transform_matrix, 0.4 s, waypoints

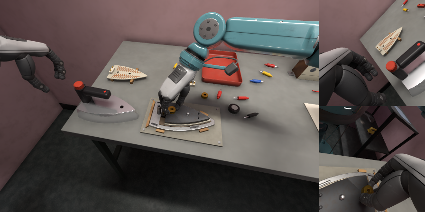R 487 -75 849, 1 0 -100, -47 88 -1, 8, tips 18 31 124, 15 63 125, 7 45 63. L 546 244 937, 0 0 -100, -94 35 0, 38, tips 15 -20 125, 24 -73 126, 7 -74 126. Base. Camera 212 -8 1204, 63 -7 -77, -10 -99 0
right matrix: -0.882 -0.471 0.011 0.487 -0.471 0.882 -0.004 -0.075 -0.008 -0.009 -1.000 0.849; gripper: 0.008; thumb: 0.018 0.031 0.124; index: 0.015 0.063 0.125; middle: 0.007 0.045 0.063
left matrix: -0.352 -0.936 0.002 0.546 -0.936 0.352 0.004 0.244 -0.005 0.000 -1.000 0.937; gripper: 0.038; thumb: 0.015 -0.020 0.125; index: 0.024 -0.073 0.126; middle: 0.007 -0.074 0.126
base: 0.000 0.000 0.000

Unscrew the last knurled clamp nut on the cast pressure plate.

right matrix: -0.169 -0.986 0.000 0.487 -0.986 0.169 -0.002 -0.075 0.002 0.000 -1.000 0.849; gripper: 0.000; thumb: 0.015 0.045 0.120; index: 0.017 0.049 0.120
left matrix: -0.352 -0.936 0.002 0.546 -0.936 0.352 0.004 0.244 -0.004 0.000 -1.000 0.937; middle: 0.008 -0.074 0.126
